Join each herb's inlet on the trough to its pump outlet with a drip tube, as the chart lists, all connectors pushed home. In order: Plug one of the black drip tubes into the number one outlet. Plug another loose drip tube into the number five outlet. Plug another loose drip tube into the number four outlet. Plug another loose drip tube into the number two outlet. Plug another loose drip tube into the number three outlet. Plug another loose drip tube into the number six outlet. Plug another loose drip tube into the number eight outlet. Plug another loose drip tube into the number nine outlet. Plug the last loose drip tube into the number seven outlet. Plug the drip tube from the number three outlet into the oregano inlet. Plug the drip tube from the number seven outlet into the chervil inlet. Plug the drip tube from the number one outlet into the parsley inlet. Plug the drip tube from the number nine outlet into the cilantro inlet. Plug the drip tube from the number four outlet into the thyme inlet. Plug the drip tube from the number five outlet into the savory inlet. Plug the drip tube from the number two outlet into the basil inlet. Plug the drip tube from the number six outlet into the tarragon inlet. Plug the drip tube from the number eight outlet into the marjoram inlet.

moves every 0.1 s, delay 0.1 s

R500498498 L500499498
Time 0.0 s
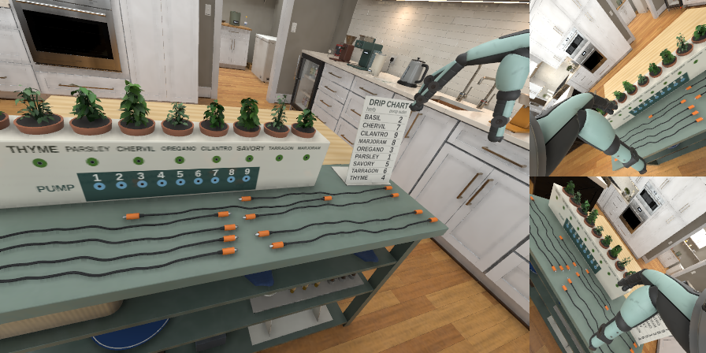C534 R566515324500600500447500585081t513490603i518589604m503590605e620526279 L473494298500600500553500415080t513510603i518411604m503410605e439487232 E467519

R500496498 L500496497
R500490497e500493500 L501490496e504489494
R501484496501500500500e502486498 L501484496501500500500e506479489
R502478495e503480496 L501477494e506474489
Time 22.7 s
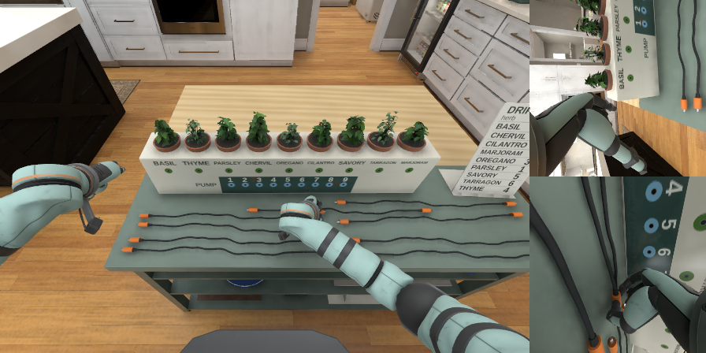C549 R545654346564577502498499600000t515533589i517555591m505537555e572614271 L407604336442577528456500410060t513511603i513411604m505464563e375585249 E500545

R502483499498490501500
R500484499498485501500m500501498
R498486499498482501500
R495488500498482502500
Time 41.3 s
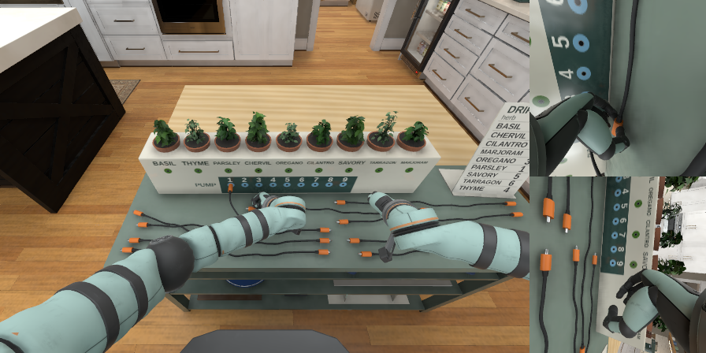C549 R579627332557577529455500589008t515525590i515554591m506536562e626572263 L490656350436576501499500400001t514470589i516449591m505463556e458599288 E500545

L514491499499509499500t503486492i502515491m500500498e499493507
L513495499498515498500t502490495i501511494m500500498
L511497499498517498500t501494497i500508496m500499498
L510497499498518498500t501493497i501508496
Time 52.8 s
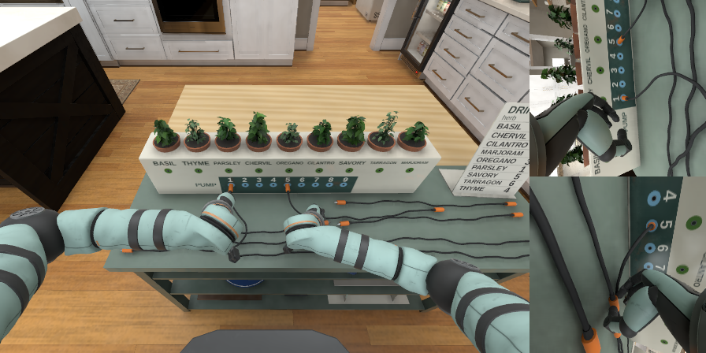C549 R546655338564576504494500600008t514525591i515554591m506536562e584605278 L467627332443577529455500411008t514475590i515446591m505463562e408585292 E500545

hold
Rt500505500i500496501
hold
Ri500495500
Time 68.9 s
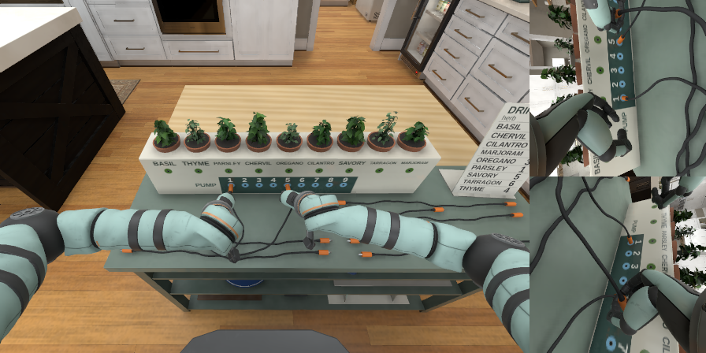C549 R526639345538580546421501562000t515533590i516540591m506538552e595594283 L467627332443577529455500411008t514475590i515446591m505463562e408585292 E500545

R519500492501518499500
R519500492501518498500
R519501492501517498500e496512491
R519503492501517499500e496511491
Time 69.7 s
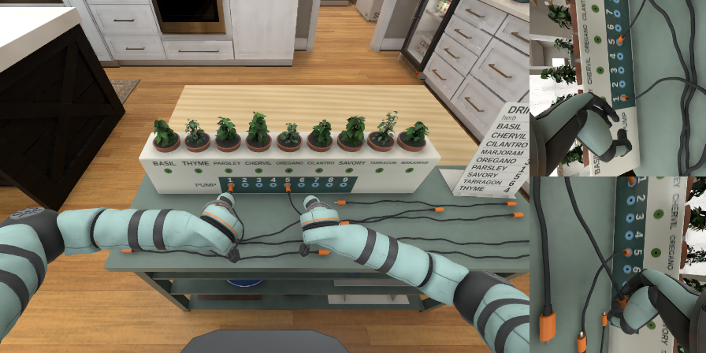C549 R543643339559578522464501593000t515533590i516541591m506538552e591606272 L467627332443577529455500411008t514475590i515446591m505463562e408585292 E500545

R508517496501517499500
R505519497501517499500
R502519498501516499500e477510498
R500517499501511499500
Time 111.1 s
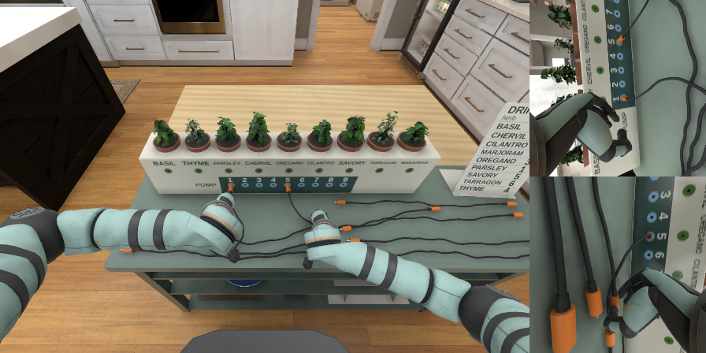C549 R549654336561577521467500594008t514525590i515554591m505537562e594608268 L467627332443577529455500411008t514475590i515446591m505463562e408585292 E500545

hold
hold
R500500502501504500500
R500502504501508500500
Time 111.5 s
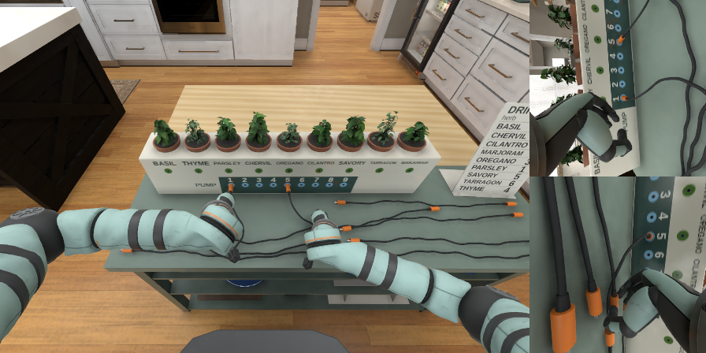C549 R549654335561577521467500594008t514525590i515554592m505537562e594608268 L467627332443577529455500411008t514475590i515446591m505463562e408585292 E500545

R500503502500509500500
R500503500500507500500
R500502499500504500500
hold
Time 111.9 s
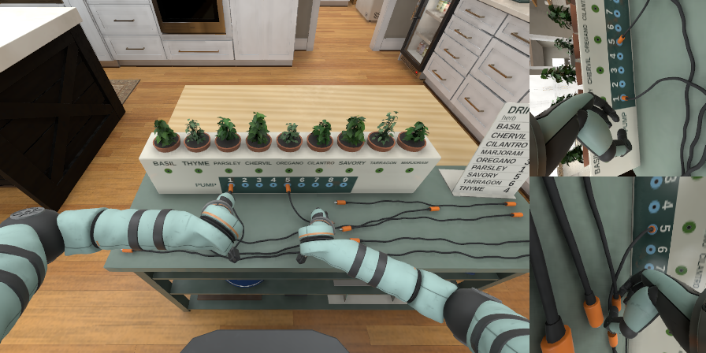C549 R549656337563577514479500598008t513525590i515554592m505537562e588611267 L467627332443577529455500411008t514475590i515446591m505463562e408585292 E500545

Rt502500501
Rt502502501i500497500
Rt502504501i500494500
hold
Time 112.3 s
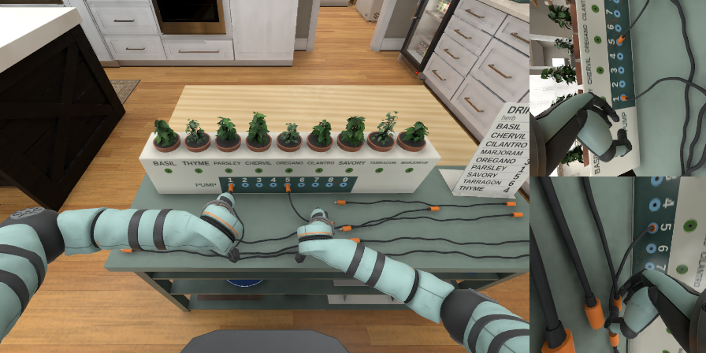C549 R549656337563577513480500598007t513525590i515553592m505536562e588611268 L467627332443577529455500411008t514475590i515446591m505463562e408585292 E500545

Rt502499500i501494499
Rt502502499i501496498
Rt503509496i502490494m500500498
Rt504517493i503485490m500500497
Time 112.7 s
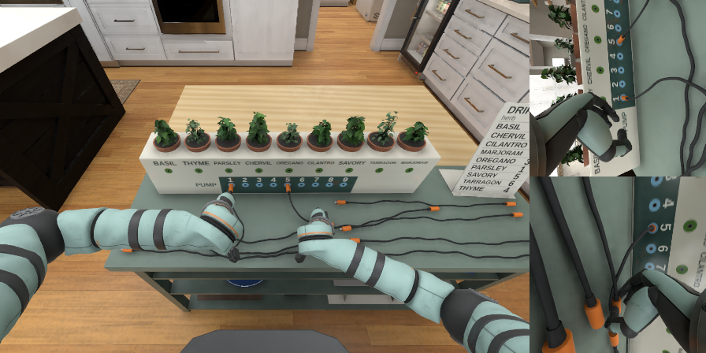C549 R549656337563577513480500598005t512525590i515548592m505536562e588611268 L467627332443577529455500411008t514475590i515446591m505463562e408585292 E500545

Rt504518491i503484489
Rt504518491i504484489m500500497
Rt504518491
Ri503483488m500500497
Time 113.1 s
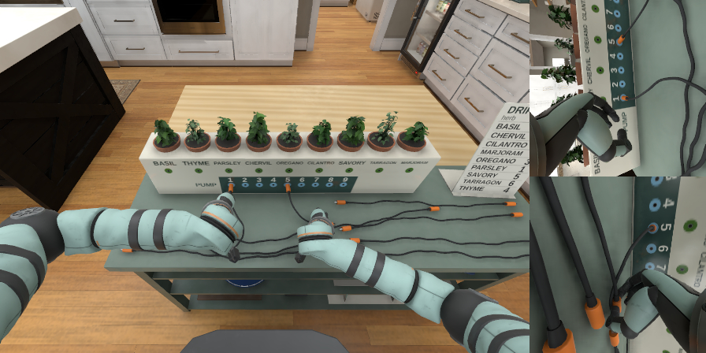C549 R549656337563577513480500598003t512526590i516548592m505537559e588611268 L467627332443577529455500411008t514475590i515446591m505463562e408585292 E500545

Rt505519491
hold
R501499500t505519490m500500498
R502492500500498500500
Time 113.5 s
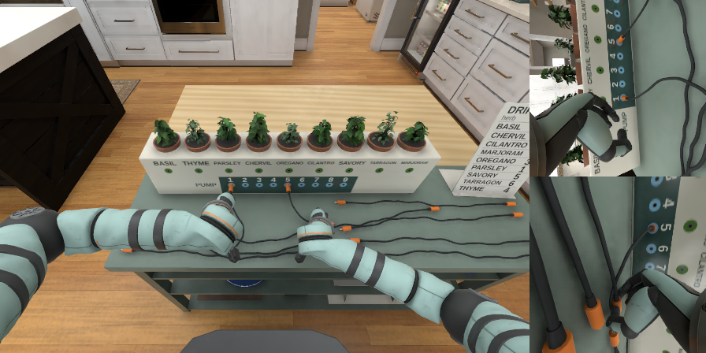C549 R549656337563577513480500598003t512527590i516548592m505537556e588611268 L467627332443577529455500411008t514475590i515446591m505463562e408585292 E500545

R503484500499495500500e512492504
R503481499499489501500i503482487m500501498
R501482499498484502500
R499483500498482502500
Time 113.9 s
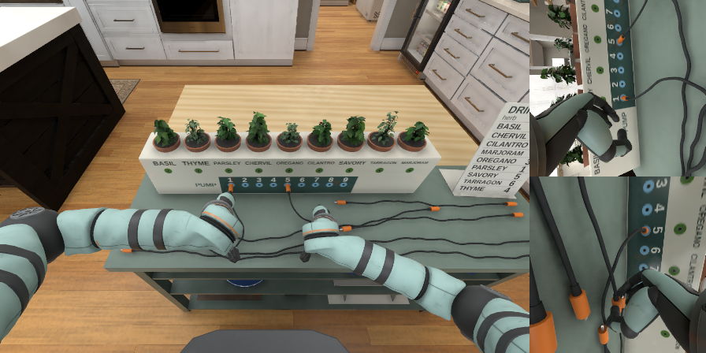C549 R550650337560578520468501595003t512527590i516548592m505537554e596606269 L467627332443577529455500411008t514475590i515446591m505463562e408585292 E500545

R497483501498482502500
R494484502498482502500
R491486503497481502500
R489489504497481502500e513476513
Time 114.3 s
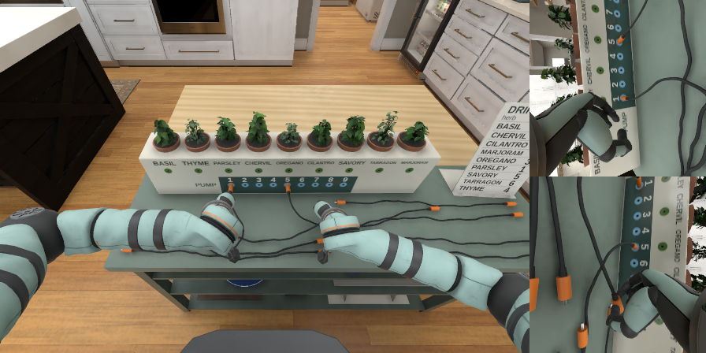C549 R547643338551580533443502582002t513528590i516548592m505538553e605596272 L467627332443577529455500411008t514475590i515446591m505463562e408585292 E500545

R488491504498482502500
R486493504498482502500
R485494505497481502500
R485496505497481502500
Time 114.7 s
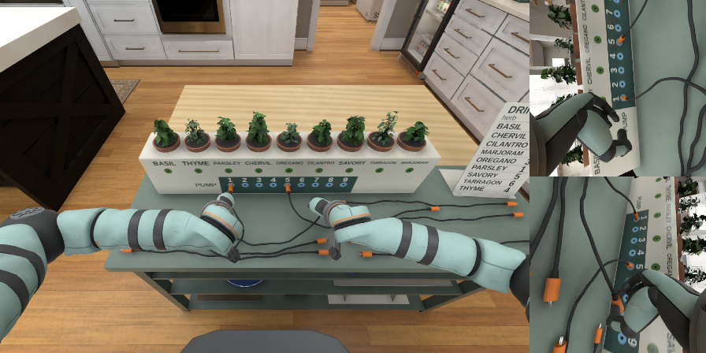C549 R541640341538582542423503563002t513528590i516548592m505538553e608588277 L467627332443577529455500411008t514475590i515446591m505463562e408585292 E500545

R485497504497481503500
R485497505497481503500
R485497505498482502500
R485498504498482502500
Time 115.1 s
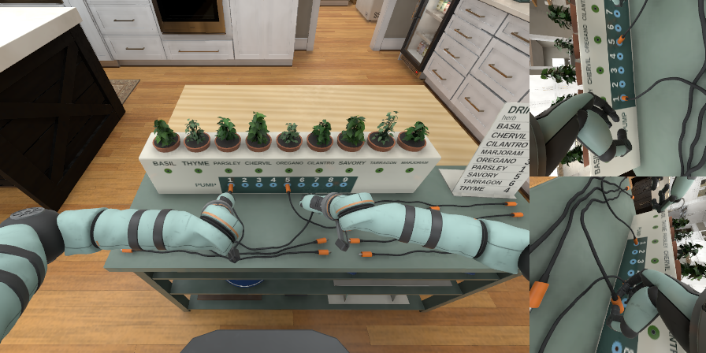C549 R534640343523585548408503539002t513528590i516548592m505538553e608581282 L467627332443577529455500411008t514475590i515446591m505463562e408585292 E500545

R485498504497481502500
R485497504497481502500
R483497505497482502500
R474496509498488502500
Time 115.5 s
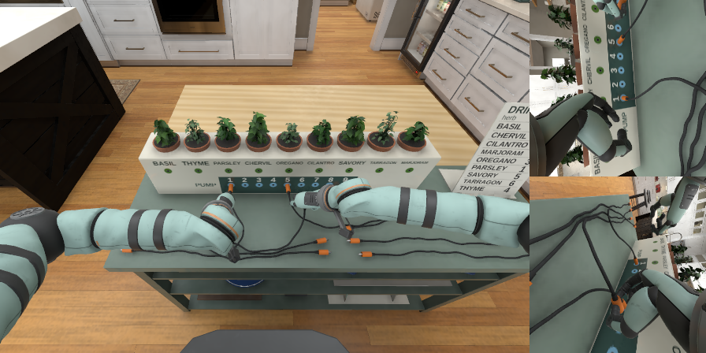C549 R527639345507587549401501512002t513528590i516548592m505538553e605570290 L467627332443577529455500411008t514475590i515446591m505463562e408585292 E500545

R464496514499493501500
R459503519
R460509523
R474512519e464502515
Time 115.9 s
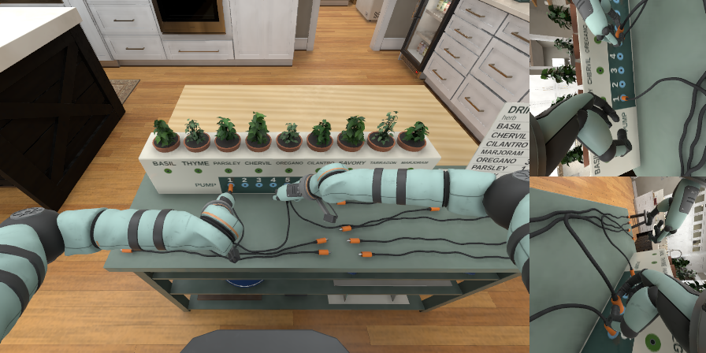C549 R511641353501588548400500502002t513528590i516548592m505538553e588570301 L467627332443577529455500411008t514475590i515446591m505463562e408585292 E500545

R490512513
R499508506
hold
hold
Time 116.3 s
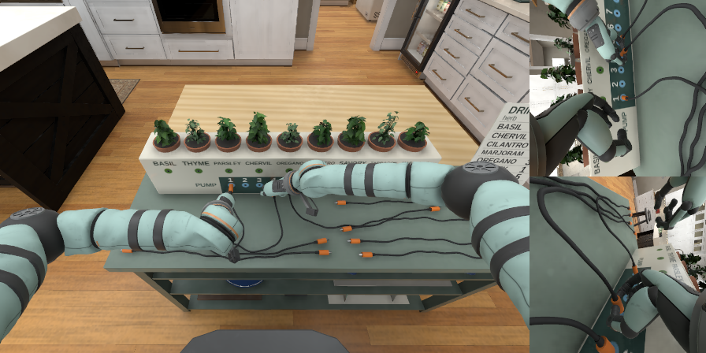C549 R507645358501588548400500502002t513528590i516548592m505538553e583570303 L467627332443577529455500411008t514475590i515446591m505463562e408585292 E500545

hold
hold
hold
R501498501
R501498503
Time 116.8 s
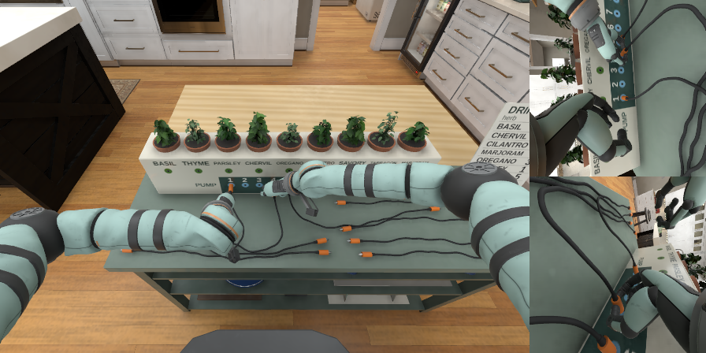C549 R507645358501588548400500502002t513528590i516548592m505538553e582570303 L467627332443577529455500411008t514475590i515446591m505463562e408585292 E500545

R501498504
R500498504
R500498503
R500498502
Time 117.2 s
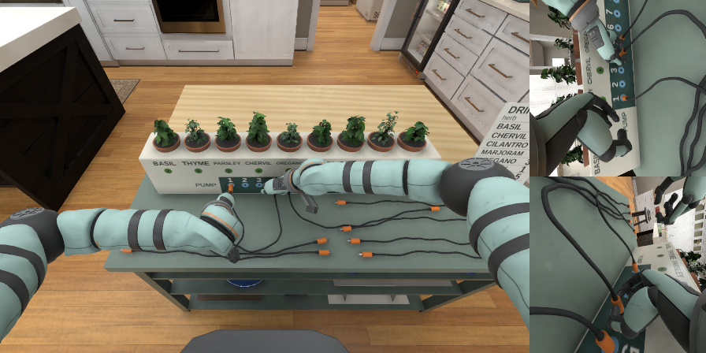C549 R507645361501588548400500502002t513528590i516548592m505538553e581568304 L467627332443577529455500411008t514475590i515446591m505463562e408585292 E500545

R499499502502498500500
R499500502504497500500
R499499502503498500500
hold
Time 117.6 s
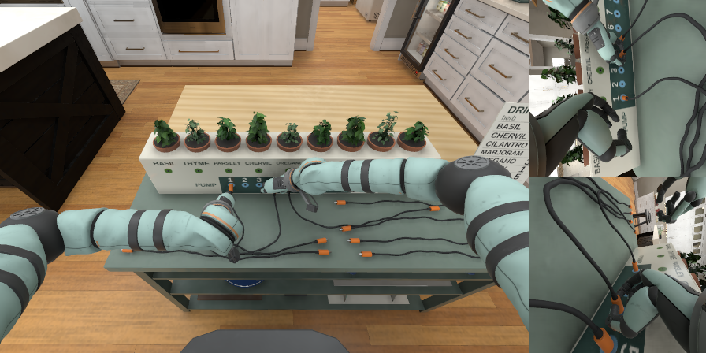C549 R507646362500586551400500499002t514528590i516548592m505538553e580568305 L467627332443577529455500411008t514475590i515446591m505463562e408585292 E500545

hold
hold
R500499501499496500500
R500499502500493500500e494498503
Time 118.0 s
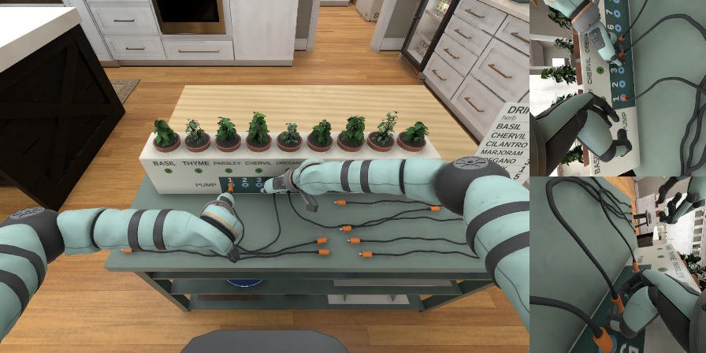C549 R507646362499586551400500498002t514528590i516547592m505538553e579567305 L467627332443577529455500411008t514475590i515446591m505463562e408585292 E500545

R499497504501494500500
R499497505500496500500t501517491i503483488
R500498505500497500500
R500498505
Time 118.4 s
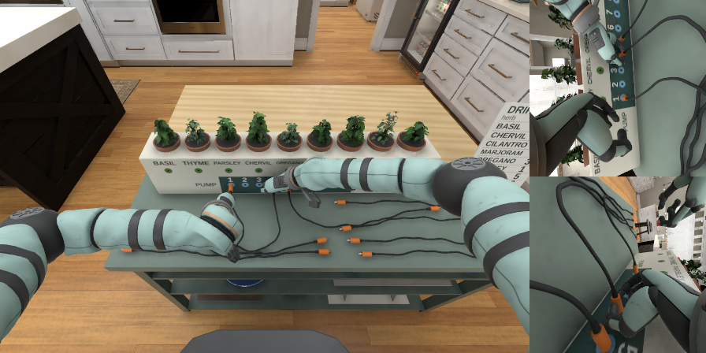C549 R507646364495586551401500490002t516528589i516547591m505538553e579571304 L467627332443577529455500411008t514475590i515446591m505463562e408585293 E500545

R500498505500499500500
hold
hold
hold
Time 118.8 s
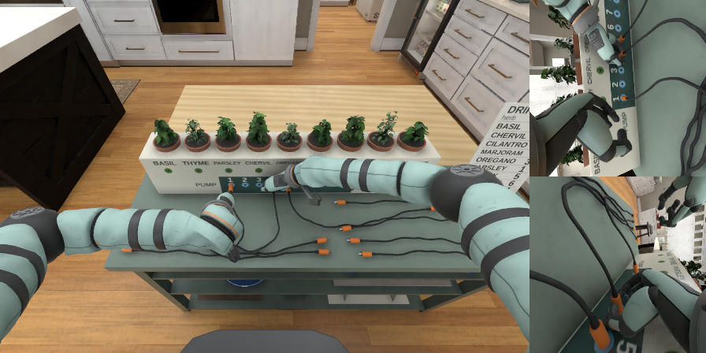C549 R507646364494586550401500488002t516528589i516547591m505538553e579572304 L467627332443577529455500411008t514475590i515446591m505463562e408585292 E500545

R500498502
hold
R500498503
Rt498517491
hold
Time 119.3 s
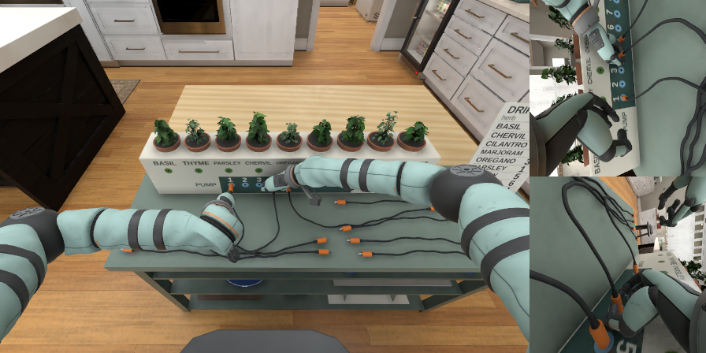C549 R507646365494586551401500488002t516528589i516547591m505538553e579572304 L467627332443577529455500411008t514475590i515446591m505463562e408585293 E500545

hold
hold
R500498502t499509496i502490495 L490497500
R500498500t501500500i500499500 L478495500
Rt500499500i500501500 L467495500
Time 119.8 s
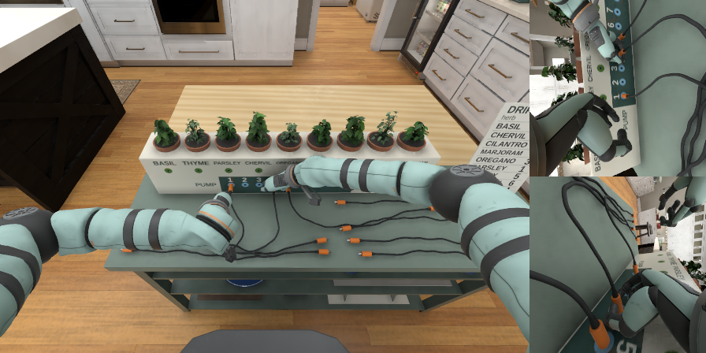C549 R506645364494586551401500488003t516527590i517548592m505538553e579572304 L463626332443577529455500411008t514475590i515446591m505463562e403583291 E500545

R500497499t500498500i499501500 L461496500e467480486
R500491494500502500500t499498500i499501499e501481506 L470500499e476484489
R500485488501503500500t499497500i500502499e500465510 L483504498e488492493
R501488489500502500500t499497500i500503500e501478505 L493503498
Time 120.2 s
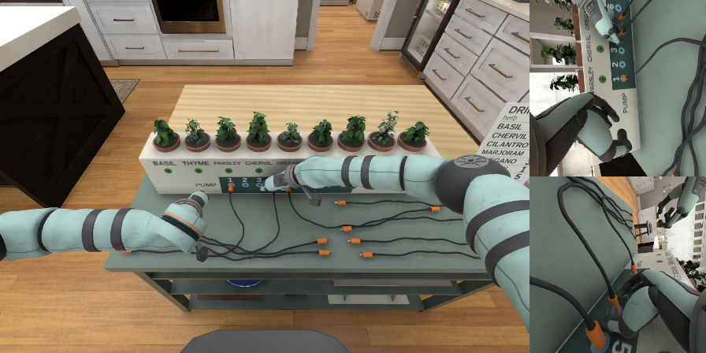C549 R507642362495586552400500491007t516524590i515550591m505538553e580563305 L450627332443577529455500411008t514475590i515446591m505463562e393576285 E500545

Rt499499500i499505500m500499503e504501499
R501498493499501500500t499501500i499503500m500500505e509515494
R503496489500506499500t499502501m500500505e518524488
R505491487501512499500m500500505e522528483
